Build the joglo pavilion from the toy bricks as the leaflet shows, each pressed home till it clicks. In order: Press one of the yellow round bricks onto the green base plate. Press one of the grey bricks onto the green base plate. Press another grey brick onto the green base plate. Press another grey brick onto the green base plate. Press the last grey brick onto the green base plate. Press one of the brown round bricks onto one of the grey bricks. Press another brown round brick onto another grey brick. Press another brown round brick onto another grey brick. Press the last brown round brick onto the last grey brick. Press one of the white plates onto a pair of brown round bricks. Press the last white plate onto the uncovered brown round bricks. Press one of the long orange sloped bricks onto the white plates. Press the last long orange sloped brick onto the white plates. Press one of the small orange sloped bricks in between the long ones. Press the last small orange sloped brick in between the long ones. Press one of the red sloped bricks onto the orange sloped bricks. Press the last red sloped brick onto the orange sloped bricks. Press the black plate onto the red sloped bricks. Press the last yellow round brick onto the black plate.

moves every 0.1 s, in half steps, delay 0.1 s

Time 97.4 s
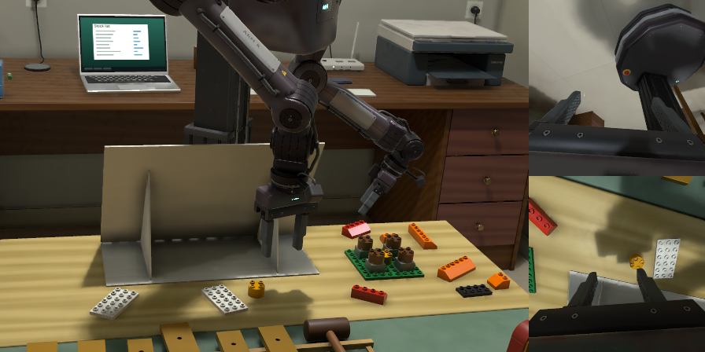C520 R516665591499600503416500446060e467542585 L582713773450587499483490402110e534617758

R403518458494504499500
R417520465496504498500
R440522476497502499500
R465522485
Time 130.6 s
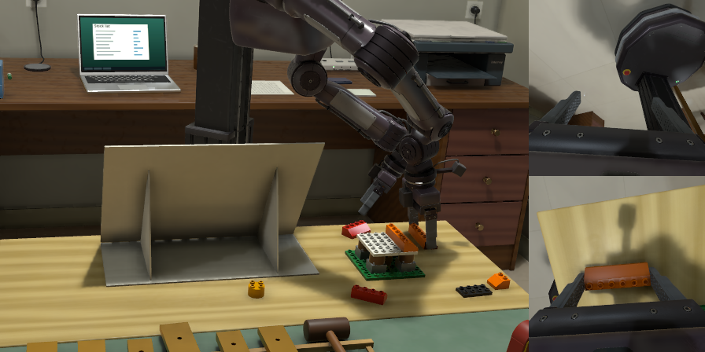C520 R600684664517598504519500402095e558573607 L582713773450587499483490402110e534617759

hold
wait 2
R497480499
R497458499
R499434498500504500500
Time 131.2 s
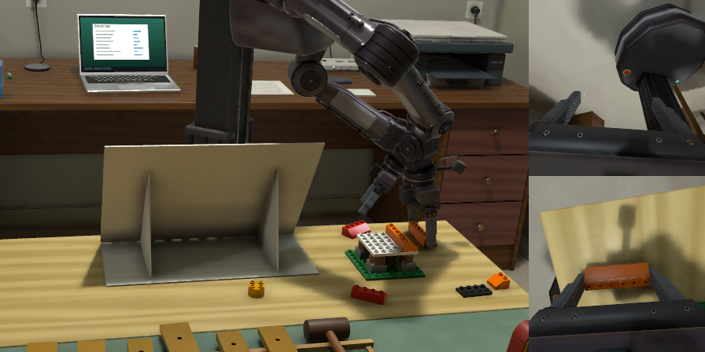C520 R600681663517598504519500402095e558572607 L582713773450587499483490402110e534617759

R494422495500514500500
R485432486500538500500
R479454476500560500500
R473468468500574500500
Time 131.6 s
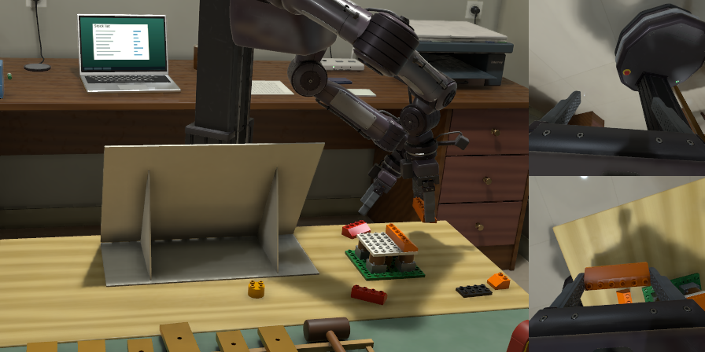C520 R598667661518598500499500400095e556566601 L582713773450587499483489402110e534617759

R469472466500582500500e485502486
R468478464500586500500
R467482462498586501500e495496493
R464486462498586501500e511466495
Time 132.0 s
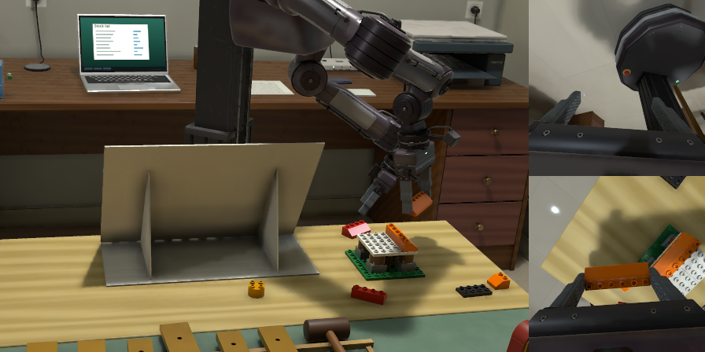C520 R592661653514598490440501420095e552567598 L582713773450587499483490402110e534617759

R467486462500586500500e519444496
R465488463500588500500e515450497
R463492464501588502500e505460494
R463494464501588502500e492480488
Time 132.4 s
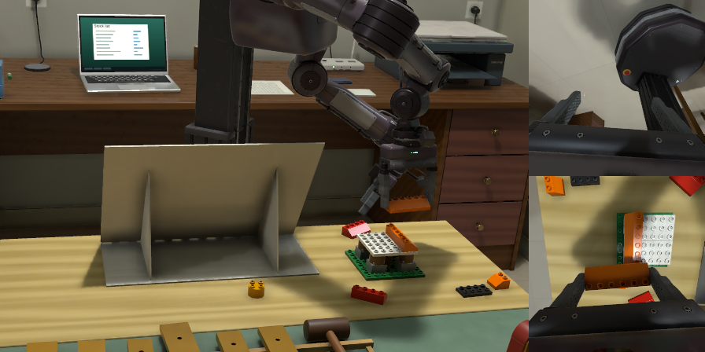C520 R584659645505598483403501475095e555558597 L582713773450587499483490402110e534617759

R463494464500588500500e488480486
R463498464500586500500e479488480
R465498466500586500500e469502476
R463500467500588500500e460506470
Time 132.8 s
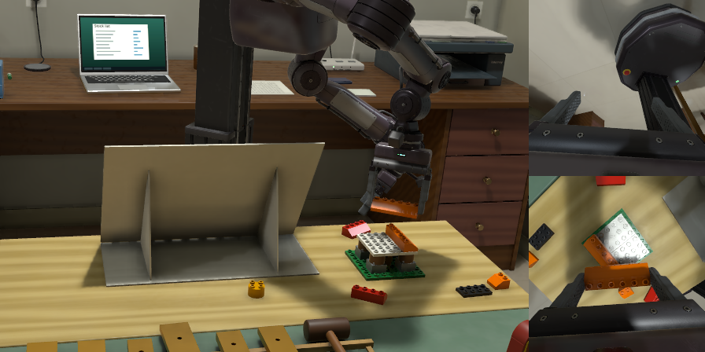C520 R577658637493599484409500540095e552553593 L582713773450587499483489402110e534617759

R466500468500586500500
R467502469500582500500
R471504472500576500500
R476514480500558500500
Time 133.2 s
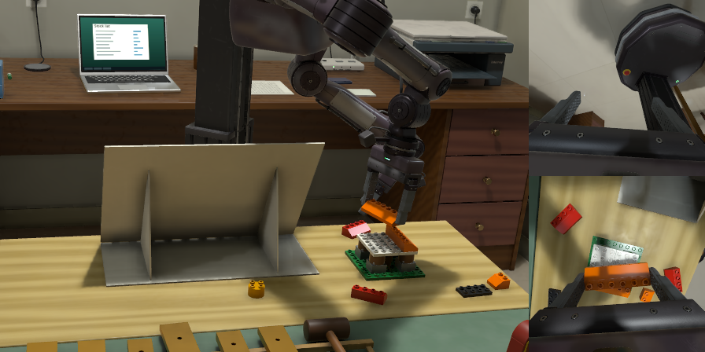C520 R569658630485599491452500588095e541555586 L582713773450587499483490402110e534617759

R486524487499536498500
R492524496499518498500
R496518498500508500500
R498510501
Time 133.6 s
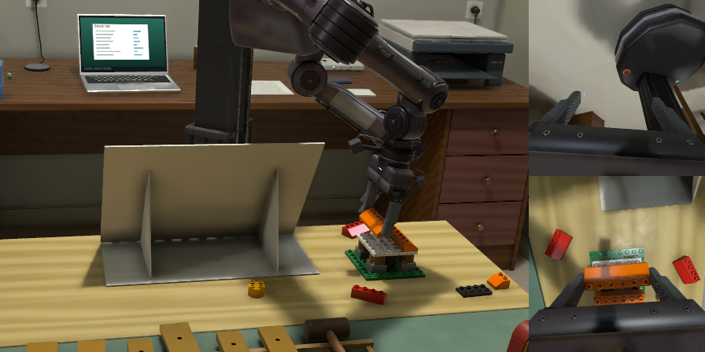C520 R567663627484599495475501597095e535558584 L582713773450587499483490402110e534617759

R498502501
hold
hold
R497510499
R494522499
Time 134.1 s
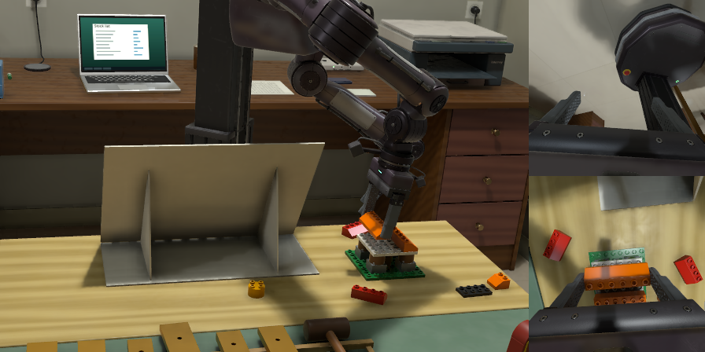C520 R567664627484599495476501597095e535558584 L582713773450587499483490402110e534617759

R496528501
R500524500
R500516500e509504506
R499508503
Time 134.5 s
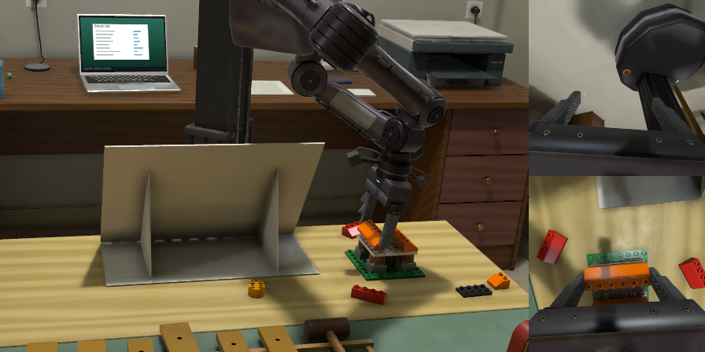C520 R567670627484599495475501597095e536561585 L582713773450587499483490402110e534617759

R498502501
R497502499
R497502499
hold
hold
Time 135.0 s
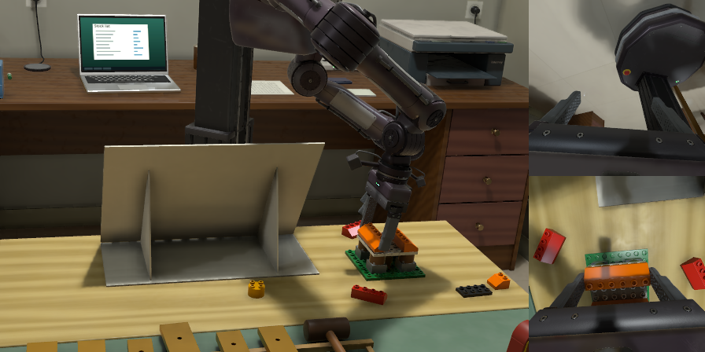C520 R567671627484599495475500597095e537561585 L582713773450587499483490402110e534617759

R497506499
R497512499
R497516499
R497520499
R497526499
R497528499
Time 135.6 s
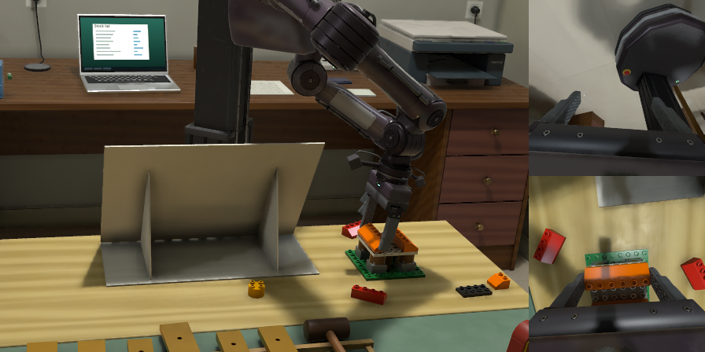C520 R567671627483598495475501597095e537561585 L582713773450587499483489402110e534617759

R497530499
hold
hold
R497530499
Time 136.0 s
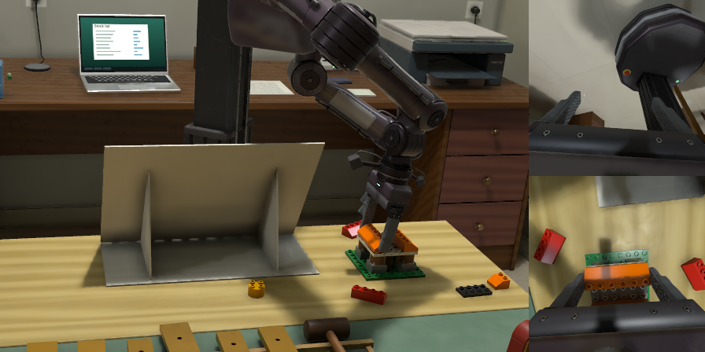C520 R567671627483598495475501597095e538562586 L582713774450587499483489402110e535617759

R497532499
hold
hold
R497530499
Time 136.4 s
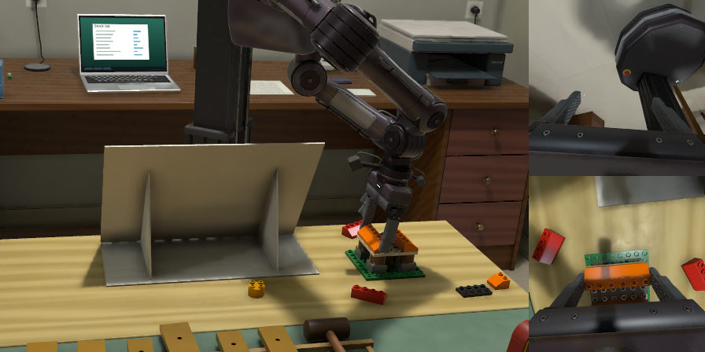C520 R567672627483598495475500597095e538562586 L582713773450587499483489402110e535617759

R497532499
hold
R497534499
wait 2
R497516499501500497510
R497502499501500497514
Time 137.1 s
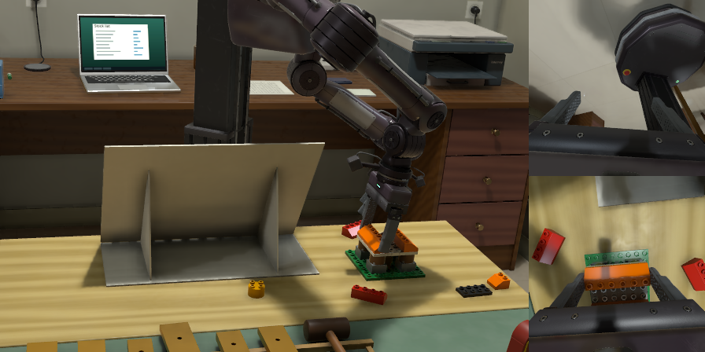C520 R567672627483598495475500597095e538562586 L582713774450587499483489402110e535617759

R497500499
hold
hold
R497498502
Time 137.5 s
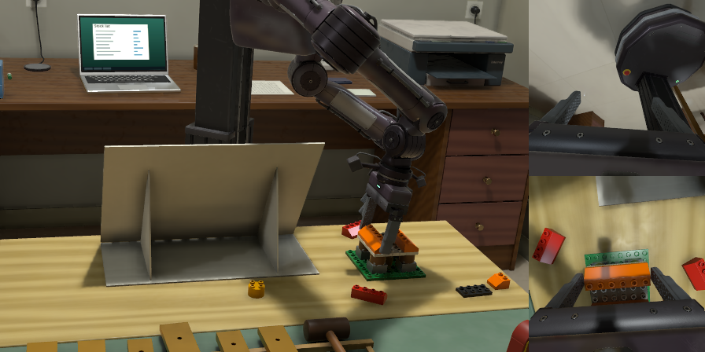C520 R567672627483599495476500597108e537562585 L582713773450587499483490402110e534617759

R498498501500500500500
R500496500
R498484501
R501468504500500500460
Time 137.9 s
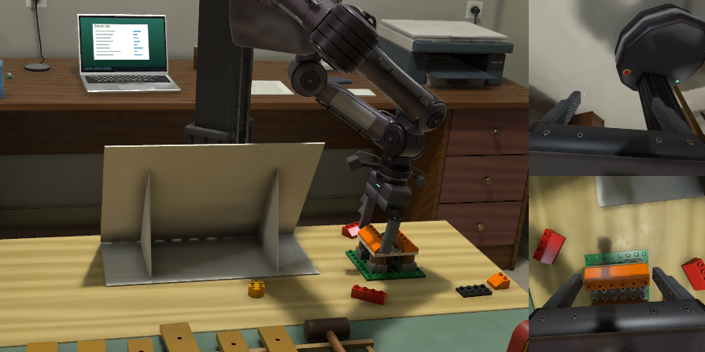C520 R567671627483599495476500597109e537562585 L582713773450587499483490402110e534617759

R505456514501502497460
R509454528501502494460e509478499
R522468550502504492500
R534488571502506489500
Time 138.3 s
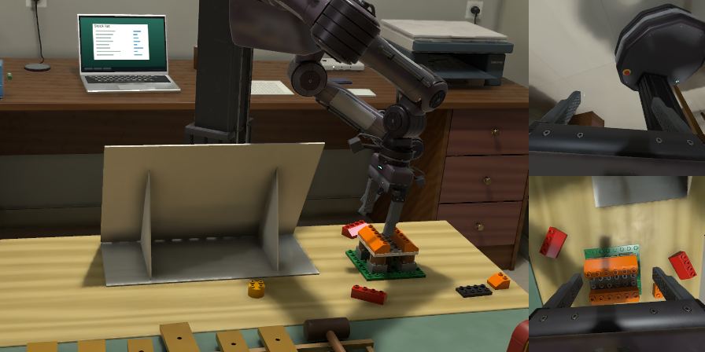C520 R569662631487599496477501597102e536558584 L582713773450587499483490402110e534617759

R540502586504508488460
R542512590503508486460
R534524578503506486460
R526532560502506489460e535526537
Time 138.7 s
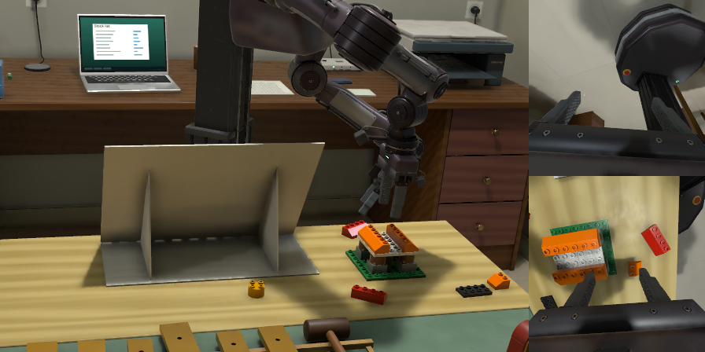C520 R578663650496600499482501598060e546562591 L582713773450587499483490402110e534617759

R515536533
R506534515501500497500
R501520504
R497506499502500499500
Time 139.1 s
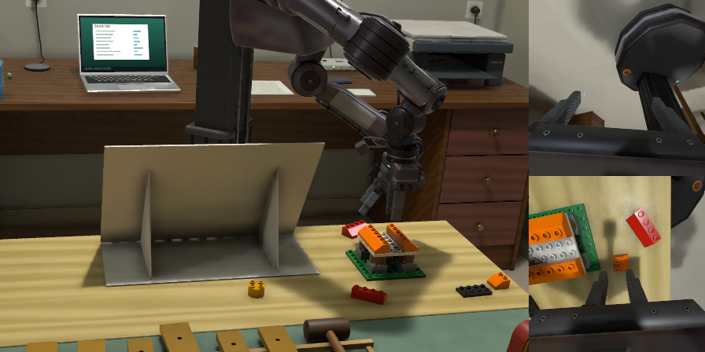C520 R581671657500600499484501599028e552567598 L582713773450587499483490402110e534617759

hold
hold
R497512499
R497526499
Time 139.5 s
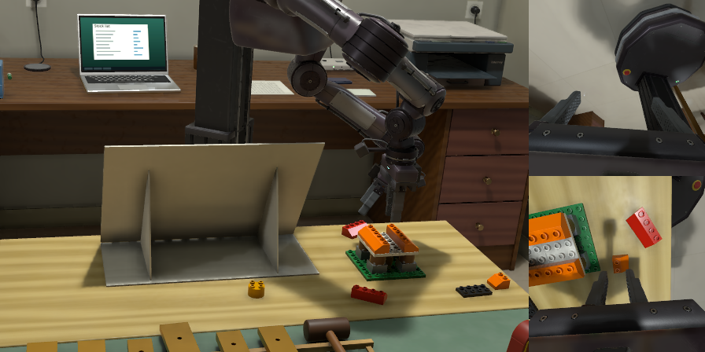C520 R581671657500600500484500599028e551568597 L582713773450587499483490402110e534617759

R497536499
R498536501
R497530499
R497520499
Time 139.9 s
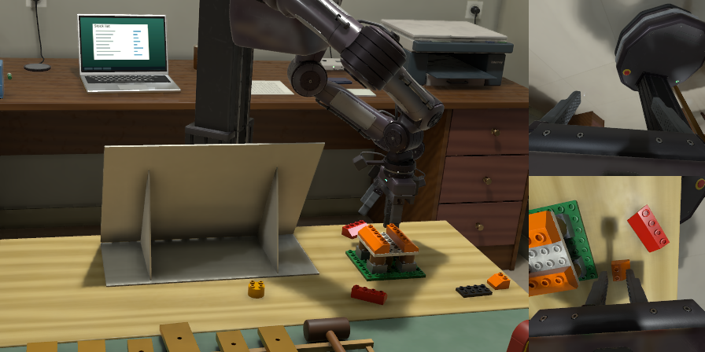C520 R581679657500600500484500599028e551572599 L582713773450587499483490402110e534617759

hold
hold
R500500500500500500472
hold
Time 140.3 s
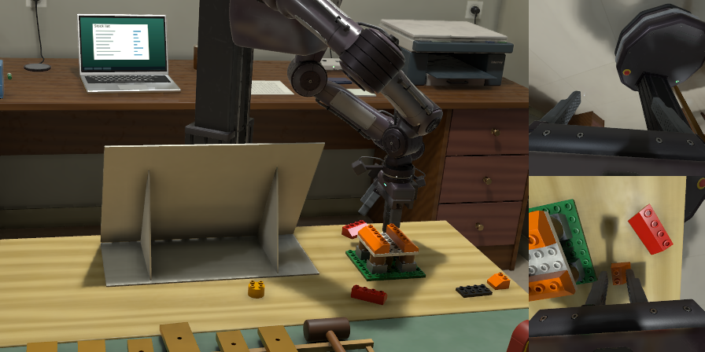C520 R581681657500600500484500599028e551573600 L582713773450587499483490402110e534617759

hold
hold
hold
hold
